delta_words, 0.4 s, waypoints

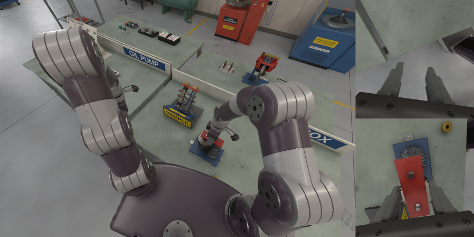R 184 672 318, 1 100 0, -55 0 -84, 54. L -264 581 407, 0 100 -1, 42 -1 -91, 44. Base. Camera 1683, 0 84 55, 100 0 0

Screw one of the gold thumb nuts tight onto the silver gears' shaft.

R right 4 up 24 near 2 tipaway 0 L right 0 tipaway 0 B500500500
